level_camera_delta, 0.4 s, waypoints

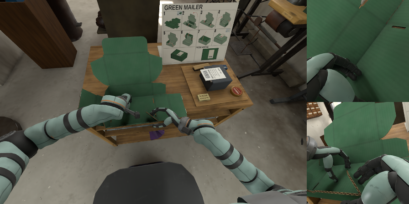R 19 477 181, -90 41 -15, -14 4 99, 43, tips 13 12 104, 18 69 105, 4 66 105. L -104 520 264, 0 100 0, -3 0 -100, 52, tips 13 -7 104, 18 -71 105, 3 -71 105. Base. Head -8 46. Camera 535, 3 87 49, 100 -4 0

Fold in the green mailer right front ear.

R491505499502500501491t500507500i499495500m500501500 L500511500496500500506t500500500i501495500m500494502 E501500
